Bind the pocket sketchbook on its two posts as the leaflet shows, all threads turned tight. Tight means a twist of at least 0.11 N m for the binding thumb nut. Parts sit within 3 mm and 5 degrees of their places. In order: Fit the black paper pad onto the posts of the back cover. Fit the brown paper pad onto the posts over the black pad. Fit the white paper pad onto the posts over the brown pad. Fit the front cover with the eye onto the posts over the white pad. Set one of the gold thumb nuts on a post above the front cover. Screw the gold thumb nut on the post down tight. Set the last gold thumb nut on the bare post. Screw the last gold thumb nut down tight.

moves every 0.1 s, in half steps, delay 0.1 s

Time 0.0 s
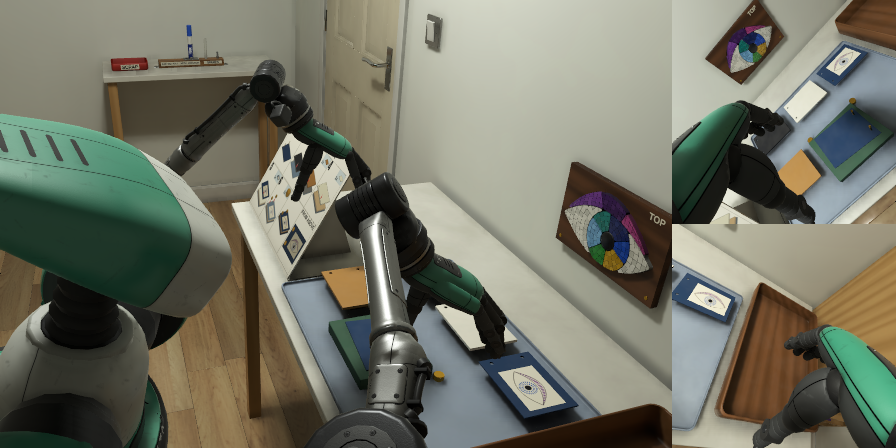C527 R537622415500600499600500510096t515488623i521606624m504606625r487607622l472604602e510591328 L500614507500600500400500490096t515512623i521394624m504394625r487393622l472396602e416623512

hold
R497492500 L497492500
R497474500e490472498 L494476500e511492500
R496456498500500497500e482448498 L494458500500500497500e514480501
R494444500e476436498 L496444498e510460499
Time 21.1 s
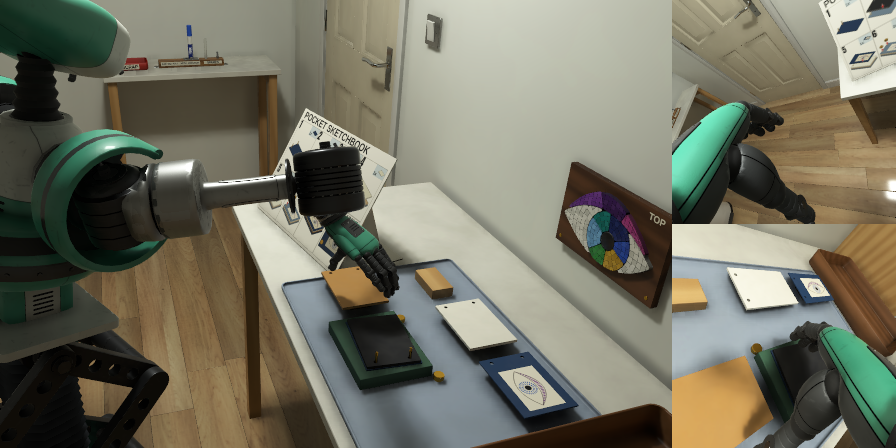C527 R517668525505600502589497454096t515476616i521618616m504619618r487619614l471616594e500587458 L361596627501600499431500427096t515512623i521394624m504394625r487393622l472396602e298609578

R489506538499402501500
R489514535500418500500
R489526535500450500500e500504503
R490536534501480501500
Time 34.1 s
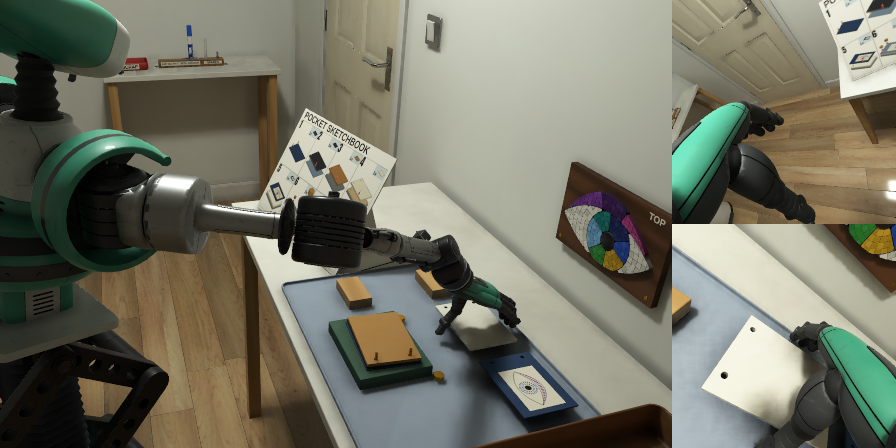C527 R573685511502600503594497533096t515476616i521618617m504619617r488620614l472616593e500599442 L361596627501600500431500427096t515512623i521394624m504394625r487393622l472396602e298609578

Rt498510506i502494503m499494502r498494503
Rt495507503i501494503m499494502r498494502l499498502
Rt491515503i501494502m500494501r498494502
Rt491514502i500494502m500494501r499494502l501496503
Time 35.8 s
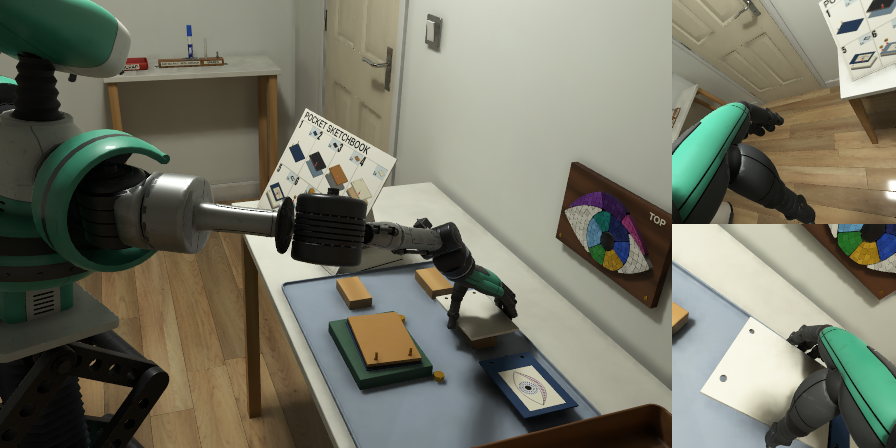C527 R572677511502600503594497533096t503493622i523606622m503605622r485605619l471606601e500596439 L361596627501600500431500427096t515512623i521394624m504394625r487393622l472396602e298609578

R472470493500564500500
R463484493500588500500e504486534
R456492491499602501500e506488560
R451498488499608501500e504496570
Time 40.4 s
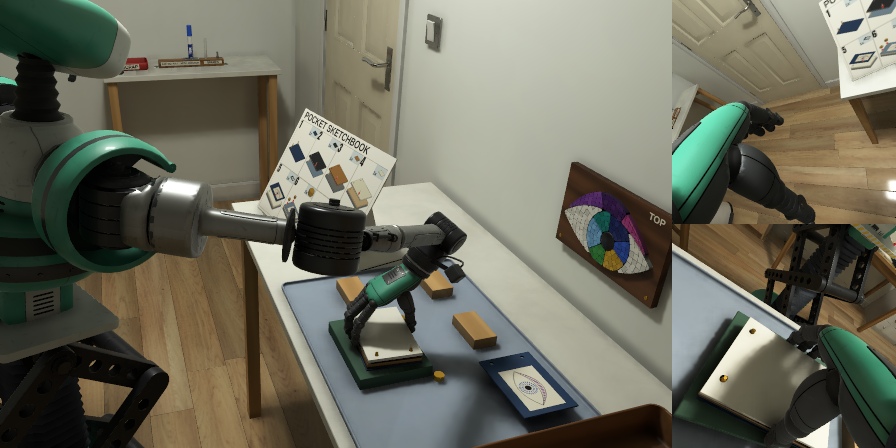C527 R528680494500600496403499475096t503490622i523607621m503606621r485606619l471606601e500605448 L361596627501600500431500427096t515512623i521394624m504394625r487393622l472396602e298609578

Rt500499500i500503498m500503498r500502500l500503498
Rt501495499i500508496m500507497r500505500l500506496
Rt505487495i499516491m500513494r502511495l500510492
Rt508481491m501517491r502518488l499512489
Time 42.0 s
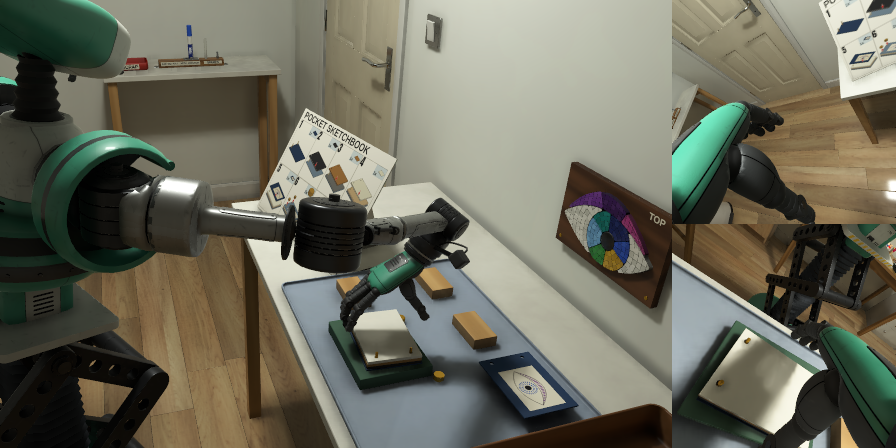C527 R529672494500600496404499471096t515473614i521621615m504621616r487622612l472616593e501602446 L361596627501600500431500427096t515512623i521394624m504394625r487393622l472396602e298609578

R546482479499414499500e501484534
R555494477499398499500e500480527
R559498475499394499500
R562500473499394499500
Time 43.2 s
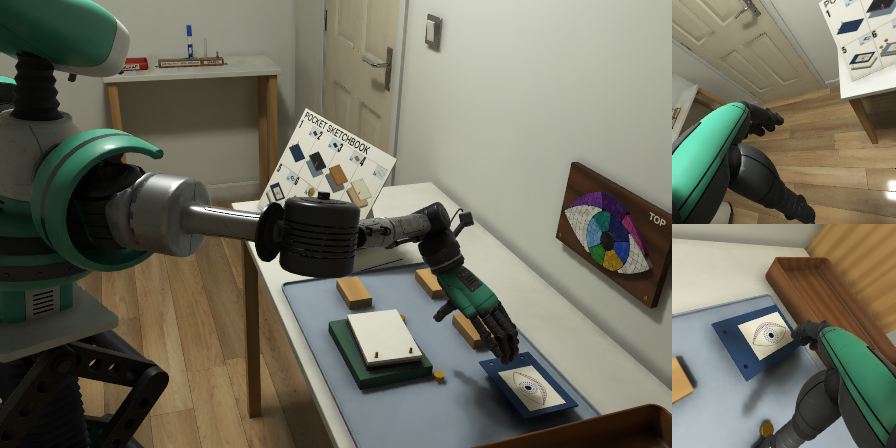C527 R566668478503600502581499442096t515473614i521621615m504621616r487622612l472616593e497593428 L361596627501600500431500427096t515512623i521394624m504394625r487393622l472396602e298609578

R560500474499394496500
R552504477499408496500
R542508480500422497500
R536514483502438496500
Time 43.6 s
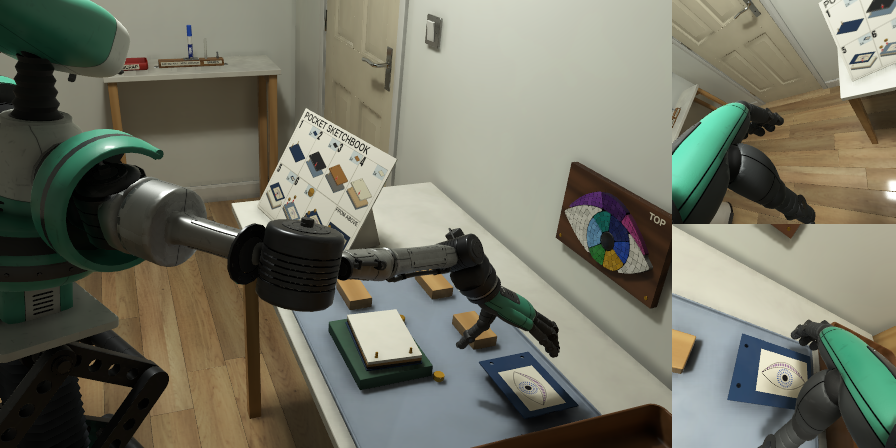C527 R578669473502600502599498510096t515473614i521621615m504621616r487622612l472616593e492596415 L361596627501600500431500427096t515512623i521394624m504394625r487393622l472396602e298609578

R537528485502466496500
R536540486503488497500
R527542488
R519534491
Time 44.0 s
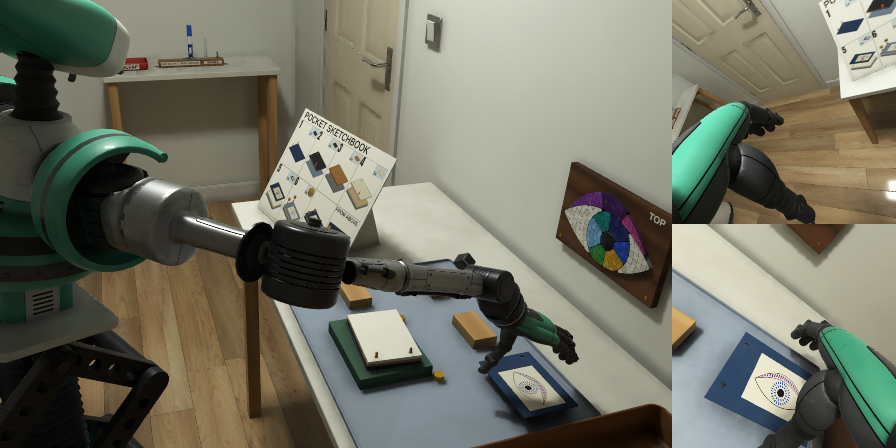C527 R585676469502600504595497532096t515473614i521621615m504621616r487622612l472616593e494597418 L361596627501600500431500427096t515512623i521394624m504394625r487393622l472396602e298609578

R509518495
R501504499
hold
hold
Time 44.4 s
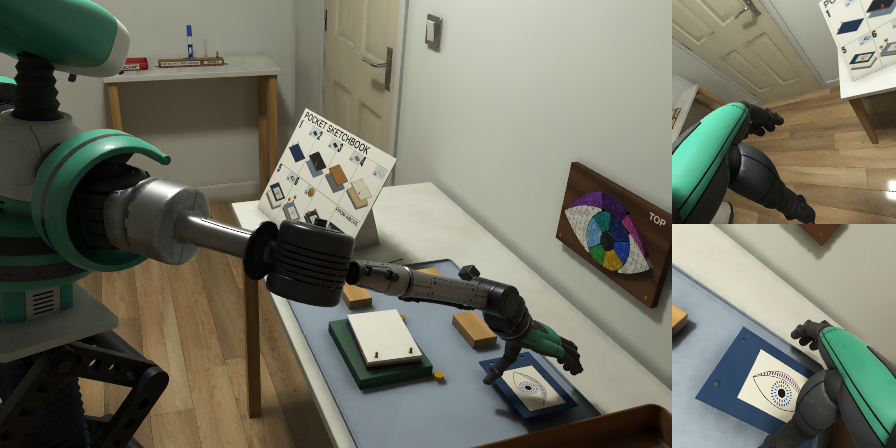C527 R587679469502600504595496532096t515473614i521621615m504621616r487622612l472616593e495599421 L361596627501600500431500427096t515512623i521394624m504394625r487393622l472396602e298609578

R500516500e502496509
R501530499
R501534499497498500500
R499530499
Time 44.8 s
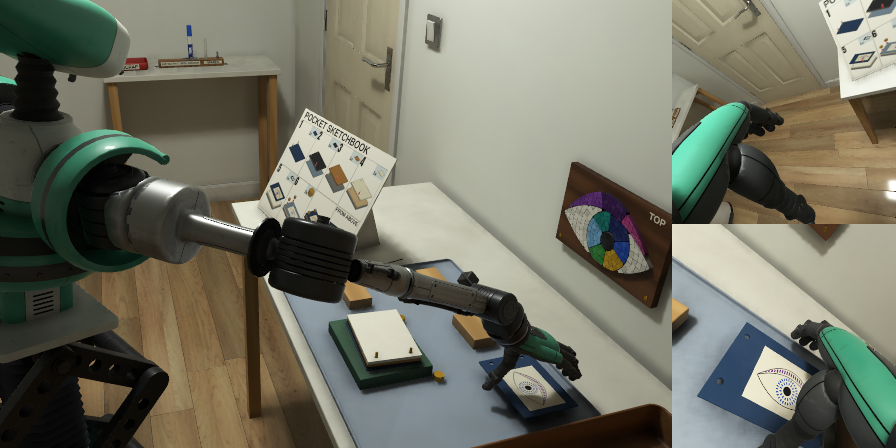C527 R587683468502600504595496532096t515473614i521621615m504621616r487622612l472616593e496599423 L361596627501600500431500427096t515512623i521394624m504394625r487393622l472396602e298609578

R500516500500500500500e500514503
R500506500
hold
R500498500
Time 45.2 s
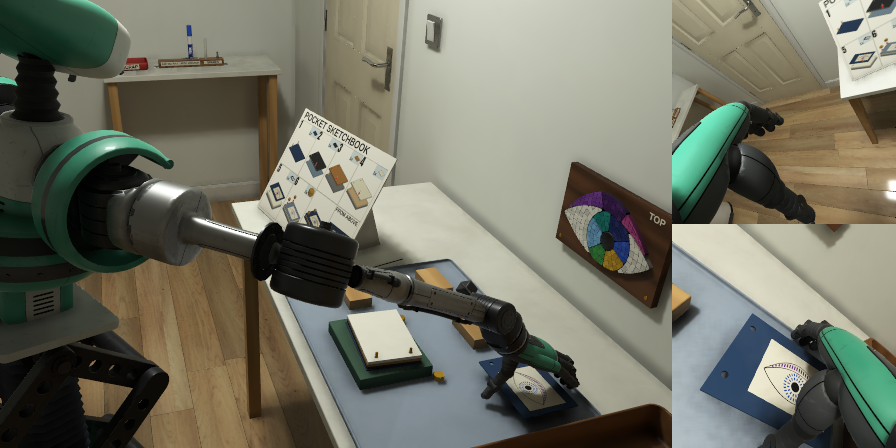C527 R587687468502600503594497533096t515473614i521621615m504621616r487622612l472616593e496601424 L361596627501600500431500427096t515512623i521394624m504394625r487393622l472396602e298609578

Rt495500500i501498502m500498502r499498502l497498502
Rt496505503i501496502m500495502r499494503l498495504
Rt497511506i502494503m499494502r498494503l499495504
Rt497509504i501494503m499494502r498494503l500496503
Rt496514505i501494502m499494501r499494502
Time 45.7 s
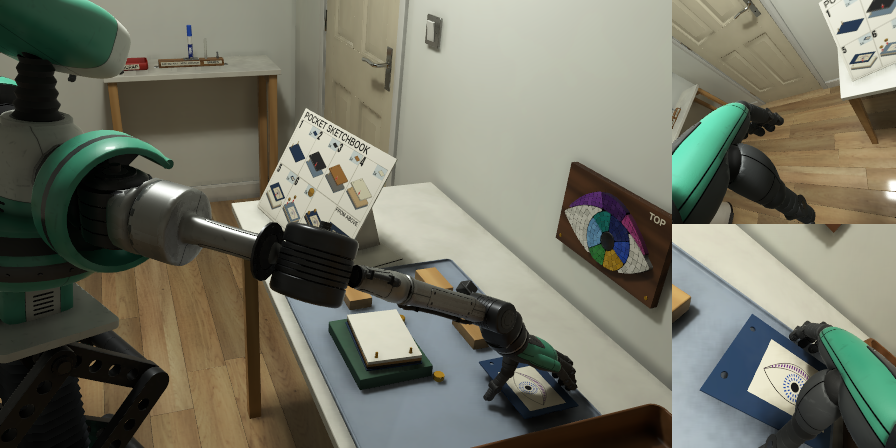C527 R587687468502600503594497533096t511478617i522617617m504617618r486617615l470610599e496601424 L361596627501600500431500427096t515512623i521394624m504394625r487393622l472396602e298609578

Rt495513504i500494503m500494502r500494502
Rt494510502i500494502m500495501r500494502
Rt492507501i500494502m500495502r500494502
Rt493508501i500494502m500495502r500494502
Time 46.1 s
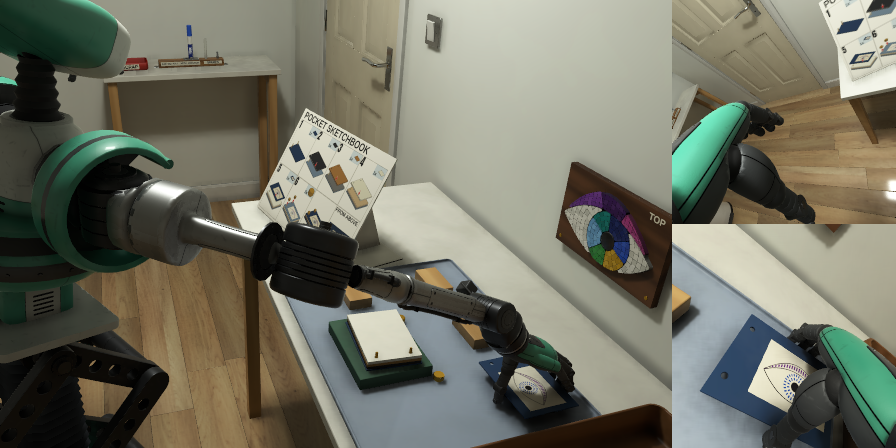C527 R587686468502600503594497533096t505492622i523610620m503609620r485610617l470607600e496601424 L361596627501600500431500427096t515512623i521394624m504394625r487393622l472396602e298609578

Rt497510502i500494502r500494502
Ri499494502m500495501
Rt501511503
hold
R500496500m500497501l500501499
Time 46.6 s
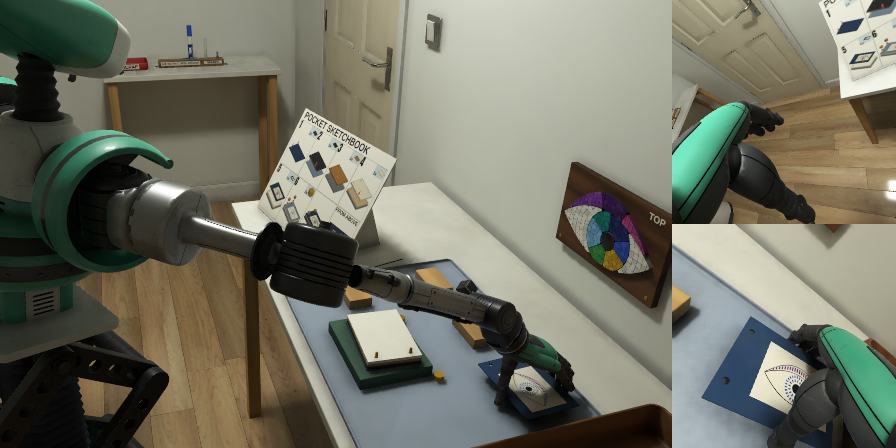C527 R587686468502600503594497533096t500490621i523608621m503606622r485608618l470607600e496601424 L361596627501600500431500427096t515512623i521394624m504394625r487393622l472396602e298609578

R500478500
R500458500
R497442500
R491436502500502500500
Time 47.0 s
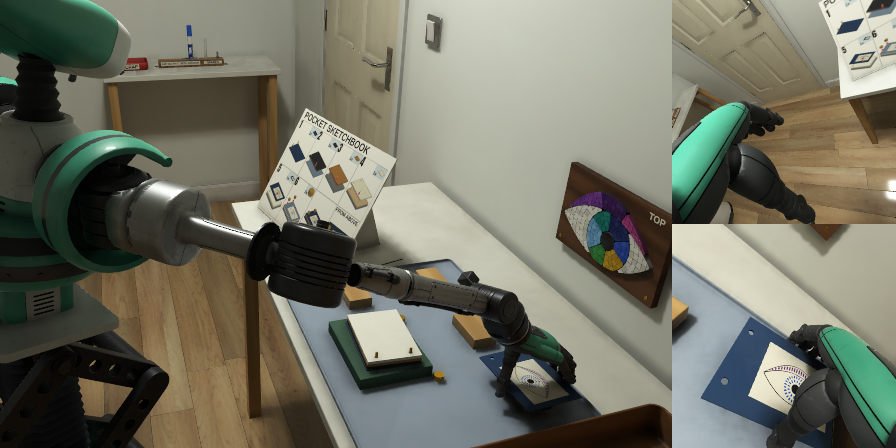C527 R587681468502600503594497533096t500489621i523607621m503606622r485608618l471605602e495600422 L361596627501600500431500427096t515512623i521394624m504394625r487393622l472396602e298609578

R481446509500520500500
R471462516501540501500
R461478520500560503500
R457488524500574500500
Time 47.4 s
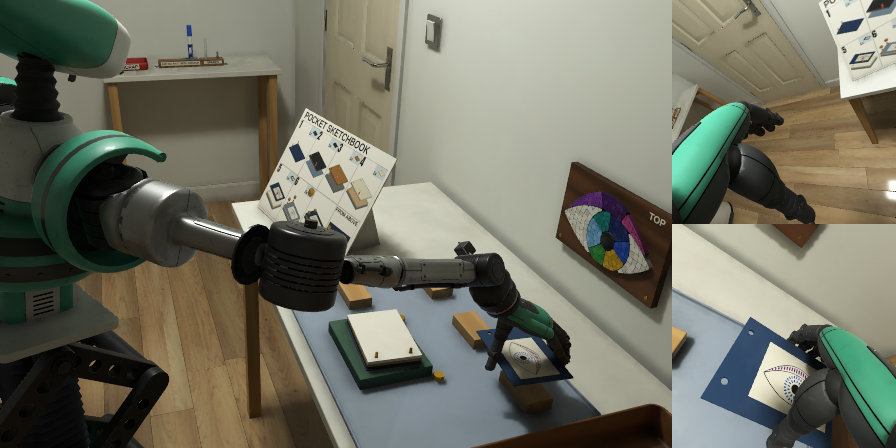C527 R582670471503600503599497513096t500489621i522607621m503606622r485608618l471605602e493597416 L361596627501600500431500427096t515512623i521394624m504394625r487393622l472396602e298609578

R449494528500586500500
R441498533499594501500
R435500536499600501500
R432502535500602503500
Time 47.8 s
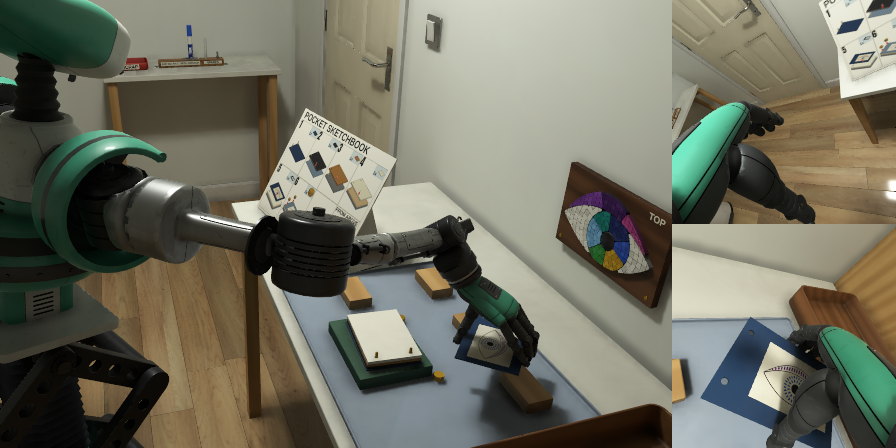C527 R571669477505600501586496449096t500489621i522607621m503606622r485608618l471605602e496596422 L361596627501600500431500427096t515512623i521394624m504394625r487393622l472396602e298609578

R429504535500602503500
R429504535498602504500e517502601
R431502537498604504500
R431500537500604503500
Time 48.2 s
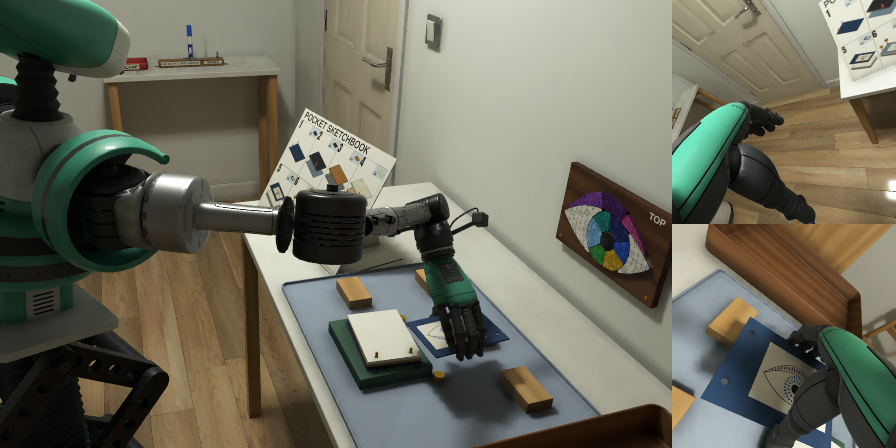C527 R557669484505600498527496404096t500489621i522607621m503606622r485608618l471605602e500596441 L361596627501600500431500427096t515512623i521394624m504394625r487393622l472396602e298609578

R429504535501602504500
R431504534501602504500e496512552
R432502535501602504500e497504541
R432500535501604504500e498506515
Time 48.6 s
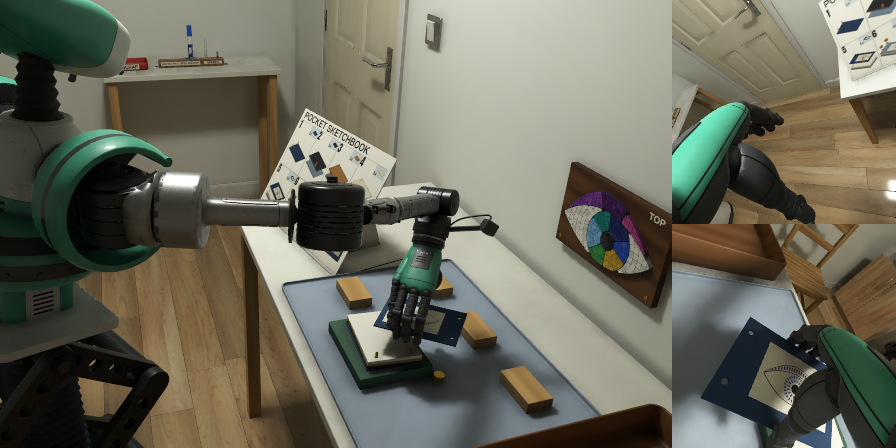C527 R542669491502600495453497412096t500489621i522607621m503606622r485608618l471605602e501599455 L361596627501600500431500427096t515512623i521394624m504394625r487393622l472396602e298609578

R435502533503598503500
R444506527503590503500
R458510522503570503500
R471518516503542503500
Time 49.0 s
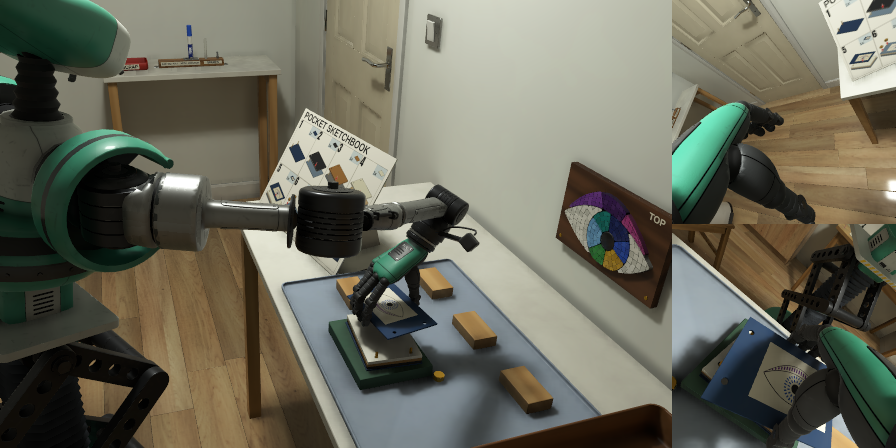C527 R530670497499600495408497462096t500489621i522607621m503606622r485608618l471606601e501601454 L361596627501600500431500427096t515512623i521394624m504394625r487393622l472396602e298609578

R483524511503520503500
R491530505
R497524503
hold
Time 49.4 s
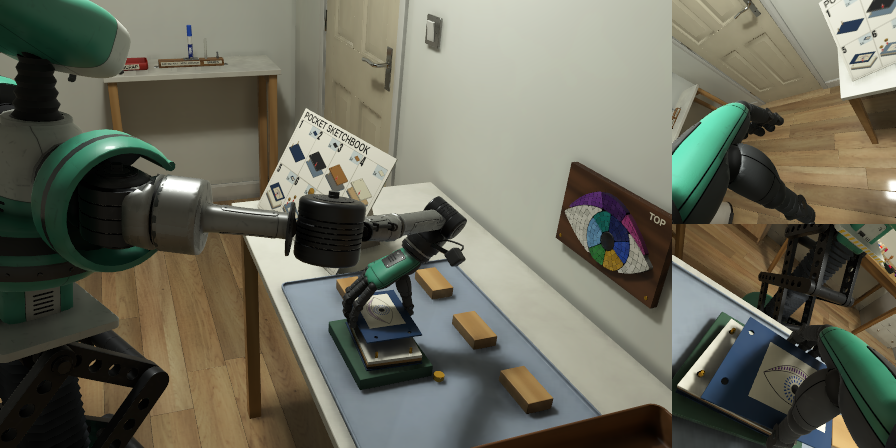C527 R527675499497600496403497475096t500489621i522607621m503606622r485608618l471606601e501603451 L361596627501600500431500427096t515512623i521394624m504394625r487393622l472396602e298609578

hold
hold
R502500487501504499500
R505502476500506497500
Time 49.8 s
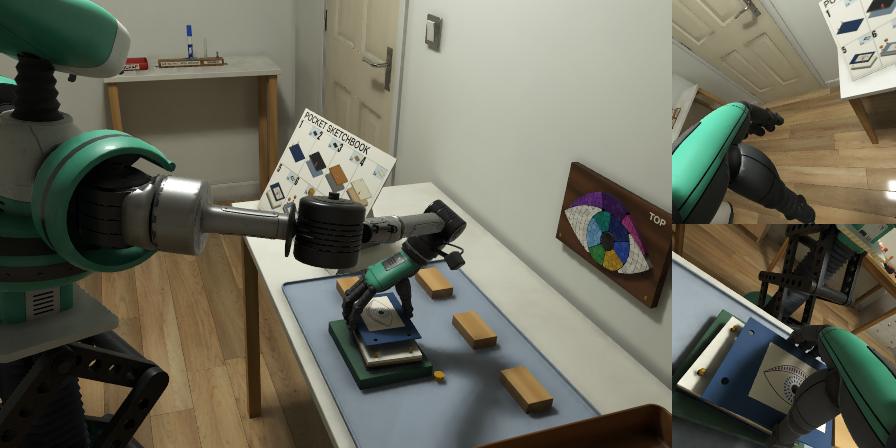C527 R527676499497600497403497475096t500489621i522607621m503606622r485608618l471606601e500604452 L361596627501600500431500427096t515512623i521394624m504394625r487393622l472396602e298609578

R505504473499506499500
R502506482499506499500
R502508490
R500510497
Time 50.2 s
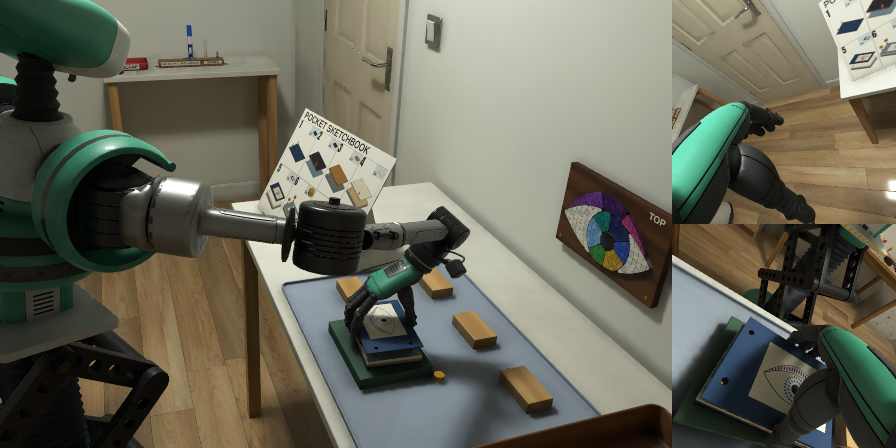C527 R528677494499600496402498480096t500489621i522607621m503606622r485608618l471606601e500604447 L361596627501600500431500427096t515512623i521394624m504394625r487393622l472396602e298609578

R500512500
R500510500
R500506500
hold
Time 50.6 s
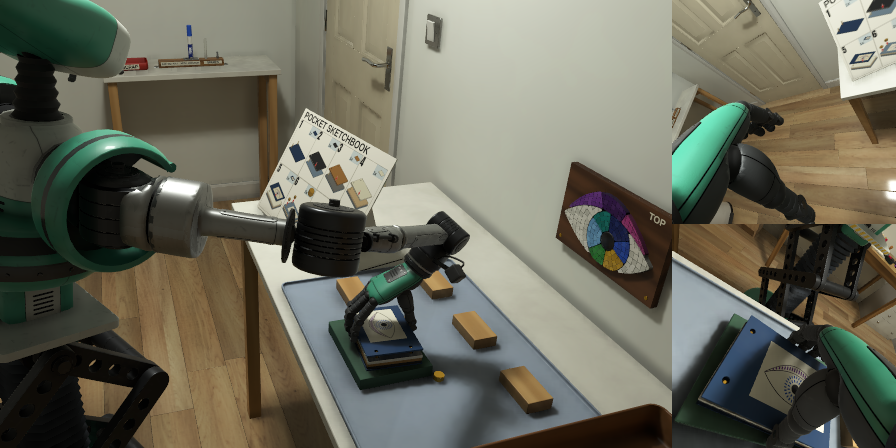C527 R528679494499600496402498480096t500489621i522607621m503606622r485608618l471606601e500604447 L361596627501600500431500427096t515512623i521394624m504394625r487393622l472396602e298609578

hold
R500500500
hold
R500498500504500502500
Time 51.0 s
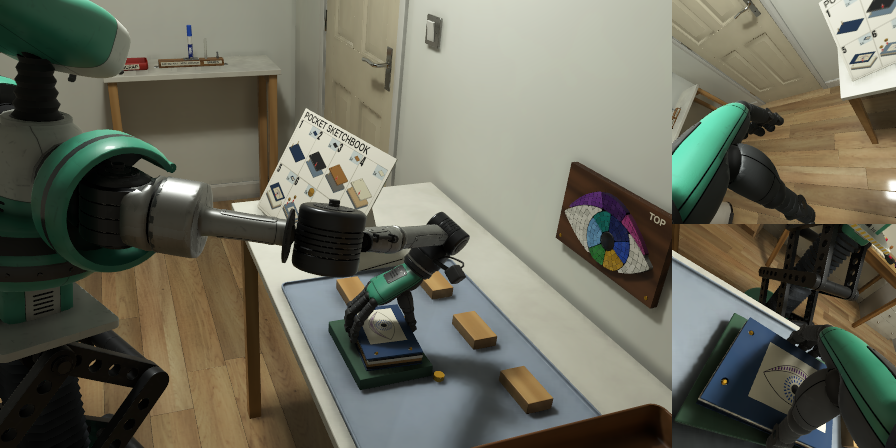C527 R528679494499600496402498480096t500489621i522607621m503606622r485608618l471606601e500605448 L361596627501600500431500427096t515512623i521394624m504394625r487393622l472396602e298609578

R501494499510498502500
R501496499510498502500
hold
R500502500501500501500
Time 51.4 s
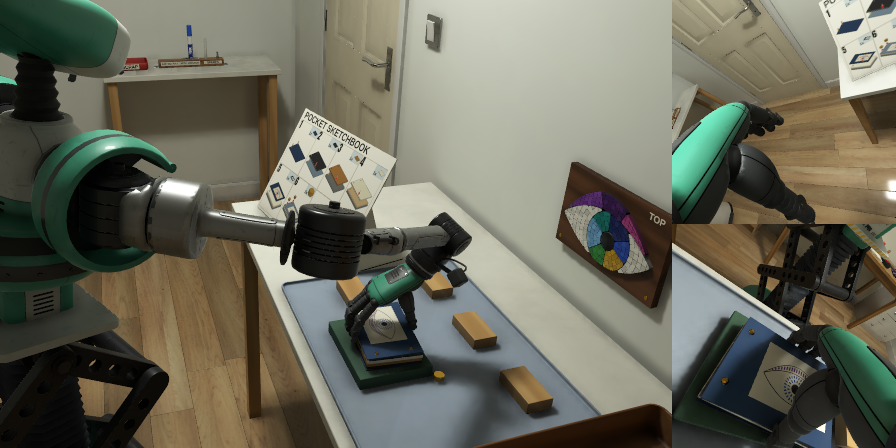C527 R528679494498600502402498479096t500489621i522607621m503606622r485608618l471607601e500604446 L361596627501600500431500427096t515512623i521394624m504394625r487393622l472396602e298609578

R500504500
hold
hold
hold
R500502500t500506502i500497501m500499500r500498501l500501500
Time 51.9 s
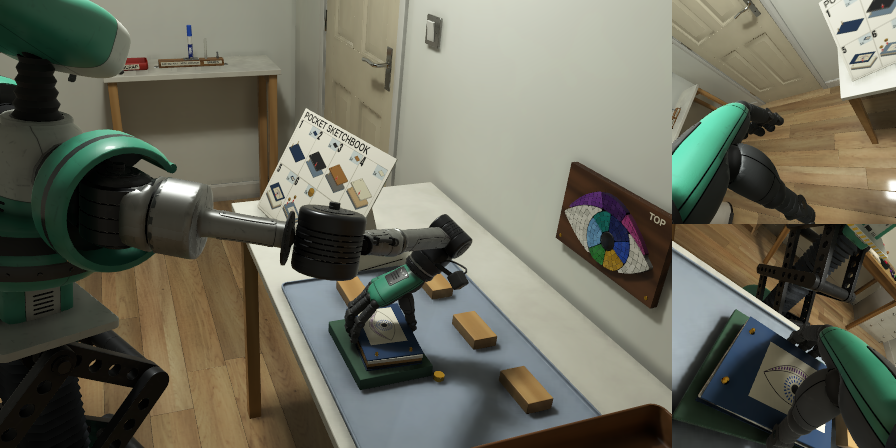C527 R528680494497600502402498479096t501489621i522607621m503606622r485608618l471607601e500605446 L361596627501600500431500427096t515512623i521394624m504394625r487393622l472396602e298609578

Rt499500500i500500501m500500501r500500501
R500502500t500499499i500501499m500501499r500501500
R500502500t500498499i500501499m500501499r500501500l500502499
Rt500498499i500502498m500502498r500502499l500503498
